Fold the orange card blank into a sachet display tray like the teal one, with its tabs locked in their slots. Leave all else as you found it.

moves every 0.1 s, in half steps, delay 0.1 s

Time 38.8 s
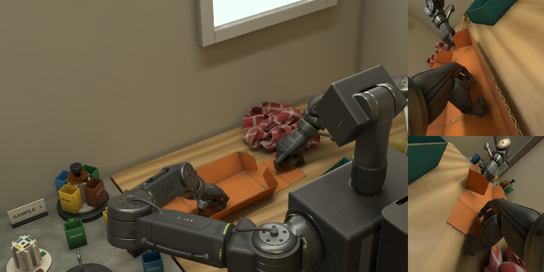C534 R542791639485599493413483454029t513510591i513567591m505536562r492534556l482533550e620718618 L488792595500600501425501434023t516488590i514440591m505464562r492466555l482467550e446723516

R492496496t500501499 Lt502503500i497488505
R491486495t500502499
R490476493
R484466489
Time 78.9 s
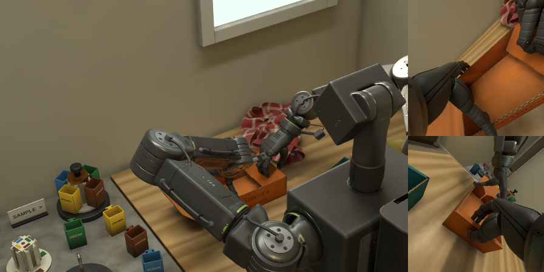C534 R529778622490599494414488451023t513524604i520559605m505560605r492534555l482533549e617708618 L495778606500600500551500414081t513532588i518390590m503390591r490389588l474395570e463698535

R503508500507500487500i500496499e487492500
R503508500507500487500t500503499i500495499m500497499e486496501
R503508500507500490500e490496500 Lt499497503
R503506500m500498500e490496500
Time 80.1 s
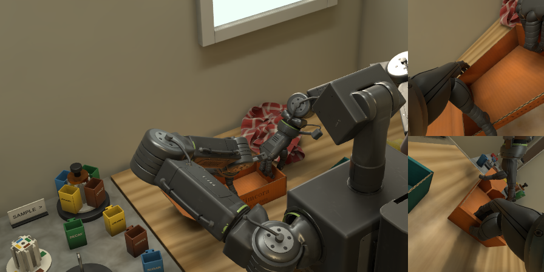C534 R531781624500600500413500450005t513533602i520550604m505551604r492535551l482534546e614706618 L495778606500600500551500414081t513531589i518390590m503390591r489389587l474395570e463698535

Rt501511496i499493498m499495498r500500499 L501496494
Rt501512495m499495498 L501480494m501504502
Rt501513495i499493498r500500499l500500499 L501454494
Rt501514494i499492497m500494497 L502430496i500505503r500499500
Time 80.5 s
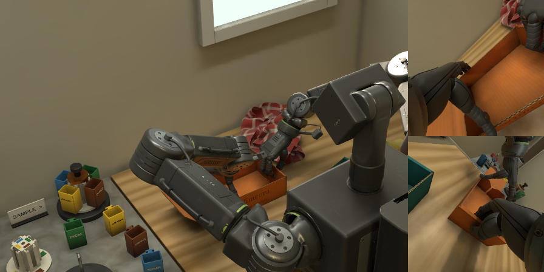C534 R531781624500600499413500450002t513535602i520549604m505550604r492535550l482534546e614705618 L495777606500600500551500414081t513530590i517394592m504393592r489390588l474395570e463698535

R502498499t502515494i499491497m500492497r500501499 L494426492501508502500t500500499i500498499m500498499
Rt502516493 L485438487501518502500t500503497i500494496m499496498e483466458
Rt503517492i498490496m500491496r500501499l501501499 L470452475504538502500i500494496e466476436
Rt503519491i497489496m499490496 L456458466506554501500i500496497
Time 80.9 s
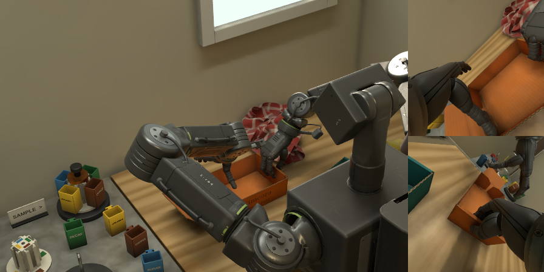C534 R531781624500600499413500450001t513535602i520548605m505549604r492536549l482534545e614706618 L493764604499600501542501409081t513530590i517392591m503390591r489389588l474395570e460691527

L440464455506570501500
Rt503521489i498488495m499489495r499500499l500500499 L433470448507580500500
Rt504523489i499487495 L429480444508584501500e439538381
Rt504524487i498486494m500489494r500500499 L427484445510586500500e446556390
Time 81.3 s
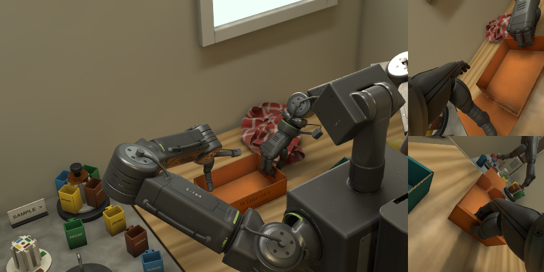C534 R531781624500600499413500450001t513535603i519548605m504549604r491536548l482535544e614706618 L484760598500600504505504400081t513531589i517390590m503389591r489389588l474395570e452691513

L424488447512586499500
L429492451510582497500
L450494465508560497500
hold
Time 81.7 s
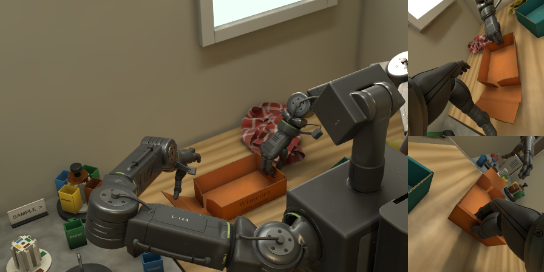C534 R531781624500600500413500450001t512535603i519548605m504548604r492536548l482535543e614706618 L471758589504600509454510412081t513531589i517390590m503389591r489389588l474395570e442705493

L494498492502512499500
hold
hold
hold
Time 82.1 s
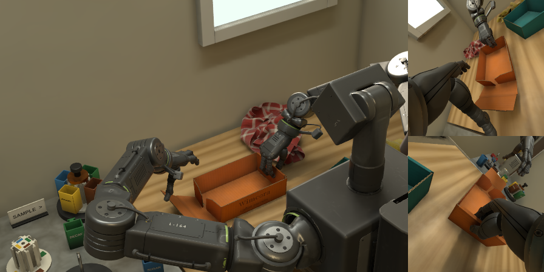C534 R531781624500600499413500450001t512535603i519548605m504548604r492536548l482535543e614705618 L470758588506599509450511414081t513531589i517390590m503389591r489389588l474395570e442706492

Li500501501
Lt500496504i501505505m501503503r500508504l500501501
Lt502490509i502510509m501509508r500539509l501517514
Lt501484512i502517512m502515511r501569490l505551515
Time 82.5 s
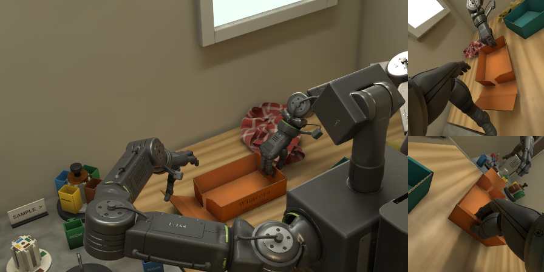C534 R531781624500600499413500450001t512535603i519548605m504548604r492536548l482535543e614705618 L470758588506599509450511414081t513527593i518395594m504393594r489403594l475401576e442706492

Lt500484510i502516510m501516511r502563469l507566489
Li501511506m501512507r501535463l505550464
Lt499494502i500505502l502519468
Lm500503501l501503486
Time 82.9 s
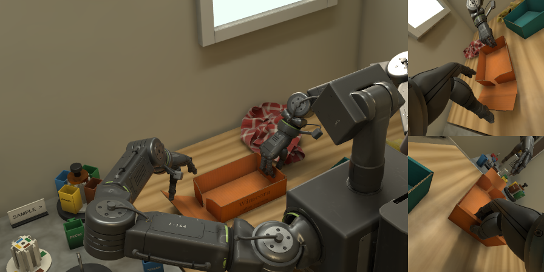C534 R531781624500600499413500450001t512535603i519548605m504548604r492536548l482535543e614706618 L470758588506599509450511414081t513511603i520411604m505409605r491466561l481467556e442706492

Lr500500495l501500495
Rt503523488m500489495r500501499l500501499 L487500493498508501500t500494501i500504500m500506500l501500496
L460502480497520502500i500503500
L437504470495530504500t500493501i500502500m500505500
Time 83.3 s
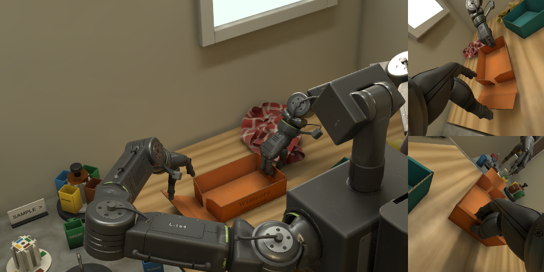C534 R531780624500600499413500450001t512535603i519548605m504548604r492536547l482535543e614705618 L468758587505600508448510415079t513507604i519417606m505413605r491466556l482467551e442707492

R500500497502498499500 L430508468495534504500i500499499m500505500
L434512470495534504500t500494500i501503498m500505500e498518504
R502500499500498500500 L443516475495530504500m500505500e500510510
R502500499500498500500 L454520480498526504500t500495500i500492498m500505500
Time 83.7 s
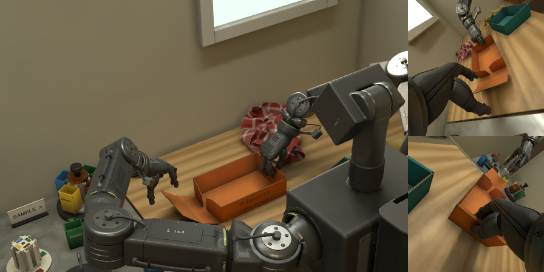C534 R531781624500600500414500450001t512535603i519548605m504548604r492537547l482535542e614705618 L457759582505600505432507427066t513500604i520423607m505420605r491466556l482467550e441711491

L464524482498522504500i500489499m500505500
R502500499500498500500 L473530488498518504500t500495500m500505500
L484534492497514502500t500498500i500501500m501500500
L493550498498510501500t500490500i500506501m500503499r500500499l500500499
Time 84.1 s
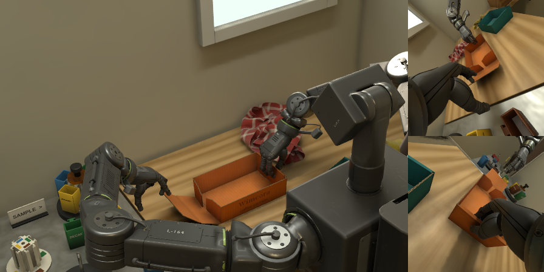C534 R531780624500600500414500449001t512535603i519548605m504548604r492537547l482535542e614706618 L450765579503600503423504437063t513495604i520414605m505425605r491466556l482467550e441714493

L501572502498508501500t500497500i500501500m500502500r501500500
L519566508505506494500i500504499m500504500
L545530519515502481500i500509499
L574494527526500468500i500502500m500501500r499500500e499528498
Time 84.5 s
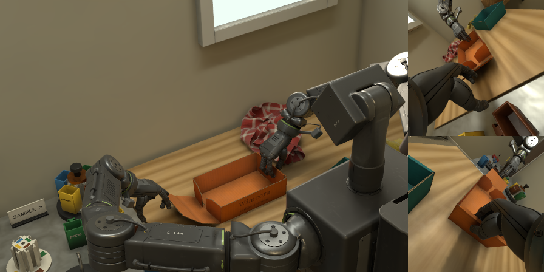C534 R531781624500600500414500449001t512535603i519548605m504548604r492537547l482535542e614706618 L452775581507600505421509440054t513491604i520422605m505429605r492466555l482467550e441719495

L596478530534500459500t500502500i500506500m500499500r499500500
L604482534537502454500e502560493
L602494538538502451500e508590501
L594504544533506454500t500499500m500501500e516600521
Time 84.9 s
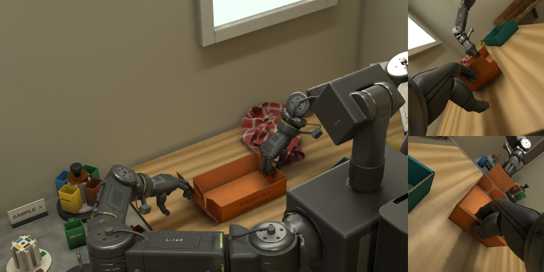C534 R531780624500600500414500449001t512535603i519548605m504548604r492537547l482535542e614706618 L468772587529593522425536445053t513493604i520427605m505428605r491466555l482467550e441724494

L585510548525512463500t500497500i500501500e525600542
L577512547516514478500t500488499i500505500m500505499r500500499e529584554
L566512543505514494500t501478497i499511499m500511498r500500497l500500498e526554553
L552510531495508509500t501478496i499511499m500512498l501500498e517518548
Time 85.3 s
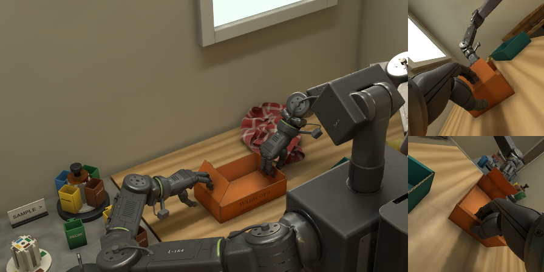C534 R531780624500600500414500449001t512535603i519548605m504548604r492537547l482535542e614706618 L482773595548582531431557455041t513486604i520433605m505432604r491466555l482467549e444740499

L538508524484504528500t502478494i499512498m500514497l501500498
L527508515476502538500t499511502i501498501m500499502r500500502l500500502
L517510509475500542500t499516504i502495502m500495503r500500502
L511514504476500541500t498516504i502496502m500495503
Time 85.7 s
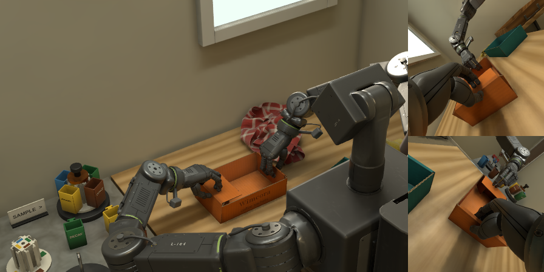C534 R531780624500600500414500449000t512535603i518547605m504548604r492537547l482535542e614706618 L488775599536591521422542453021t513475603i519441605m505441604r492467554l482468549e446739507

L506516501480500536500t499505501i500500501r500500501
L503522500480500530500t500496500i499502500m500498502
L502530499482500526500t501489498i499505499m500501501r500499500l500500499
L499534498484500525500t501482496i499509498m500504500r500500498l501500498
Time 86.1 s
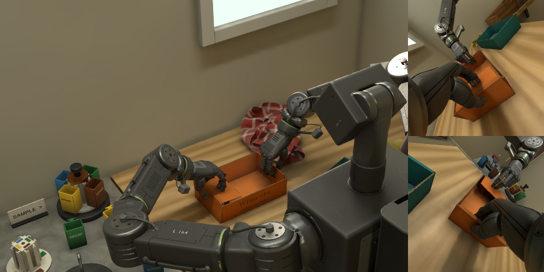C534 R531780623500600500414500449000t512535603i518547605m504548604r492537547l482535542e614706618 L489774599518598511416521450031t513482605i520437605m505440603r492467555l482467550e446731512

L495538496486500521500t502476492i498514497m500509498
L492542493487500520500r500500498l501500498e505486516
L490546493487500520500t502481493i498515498m500509499r500500498l501500498
Rt503523488i499485493 L490550493487500520500t501488496i499512499m500506500r500500498
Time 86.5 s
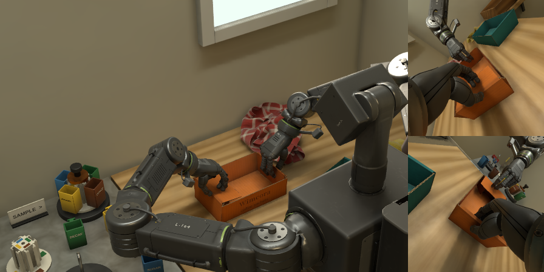C534 R531780623500600500414500449000t512535603i518548605m504548604r492537547l482535542e614706618 L489774599509599506415511449019t513470602i520437604m505440603r492466553l483467548e447727515

R497502502 L497502502500500500500t501493498i499511499m500505500r500500498l500500498
Lt501492497i499512499m500506500r500500498
Lt501491497r500499498l500499499
R502500499 L499504498t500490496i498511498m499505499
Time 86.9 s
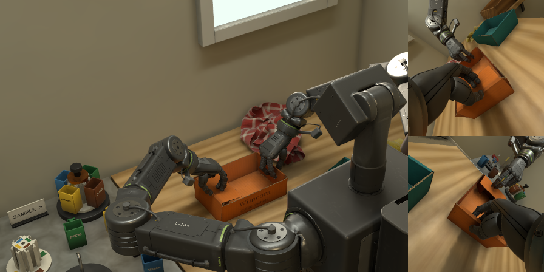C534 R531781624500600500414500449000t514533603i525546604m504547604r492537547l482535542e614706618 L489774599510599506415512449015t515470602i520440605m506444603r492466550l482467545e447727516

Ri492487494m501492496 Lt500488495
Rt501525487 Ll500499499
L498498497496500505500t500492497i499508498m500500501l500500501
L494492495493500510500t499503501i500503500m501496502r500500502l501501502
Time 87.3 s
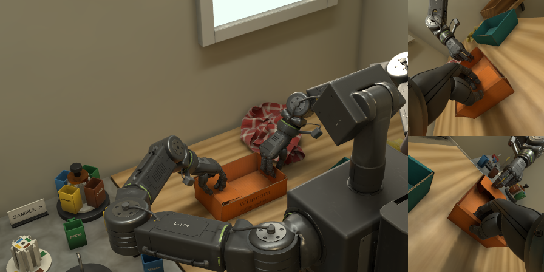C534 R531780624500600500414500449000t513534603i521547605m506547604r492537547l482535542e614706618 L489774599509599506415511449012t514469602i519441605m505447602r492466550l482466545e447726515

L491490495495502509500t499512503i501498501m501492503r500501505l500501505
L490492493500502503500i501496501m500495502
L487498490507502487500t499513501i501491501m500494501r500500503
L485506487515500473500t500503500i500496501m500498500
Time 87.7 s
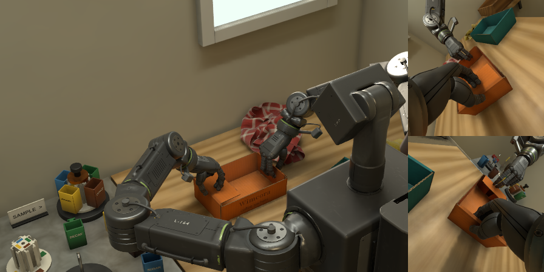C534 R531780624500600500414500449000t513534603i521547605m506547604r492537547l482535542e614706618 L487772599506600504414507449025t513479605i520441605m505441605r492467554l482467549e447724516

L484512489524500462500t500505500i500493501m500494501r500500501
L488516491527500454500t500502500i500497500m500496500
Ri496485492m499492496 L492516493529500450500t500503500m500495500e502572463
L494518495529500450500t500501500i500501499
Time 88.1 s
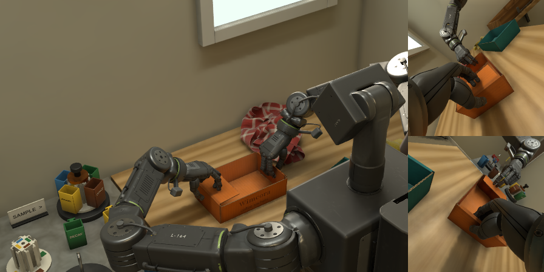C534 R531780624500600500414500449000t513534603i521547605m506547604r492537547l482535542e614706618 L486774598528595516418532452035t513484604i520435606m505437605r492466555l482467550e445733509

L496514498522498463500
L499508498514498479500i500501500m500499501
Lm500500501
Li500501500m500501501
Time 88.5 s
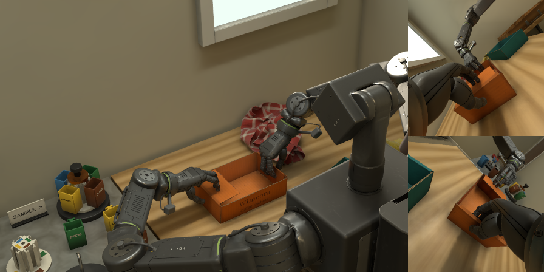C534 R531781624500600500414500449000t513534603i524547604m506547604r492537547l482535542e614706618 L486775598546584527427554457037t513485605i520436605m505434605r492467555l482467550e446743505

Lm500502500
Lm500502500
Rt503525487i493484492 Lm500503500
hold
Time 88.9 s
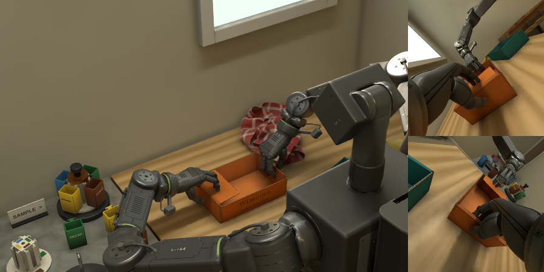C534 R531781624500600500414500449000t513534603i523547604m506547604r492537547l482535542e614706618 L486775598546584528427554457037t513485605i520436605m505434606r492467555l482467550e446743505

L502502499498500501500t500498500m500502499
Ri497485493 L504504502493500508500t501492499i499503500m500504499r500500499l500500499
L507506502491500515500m500504499r500500498l500500498
L508506504489500521500
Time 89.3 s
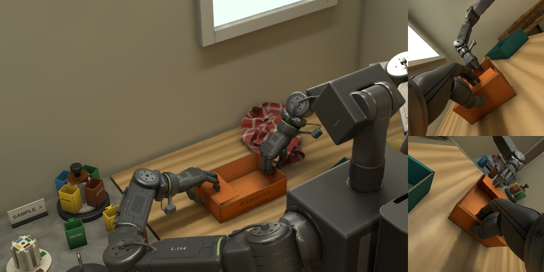C534 R531781624500600500414500449000t513534603i514547604m505547604r492537547l482535542e614706618 L486776598545586526426552456031t513480604i520438605m505436605r492466555l482467549e446743505

Ri503487494 L508508504487500523500r500499498
L507510502485500527500t500497499i500504499m500504499
L507510502482500529500t500497500i500504500l501500499
L506510501482500532500i500503500m500503500
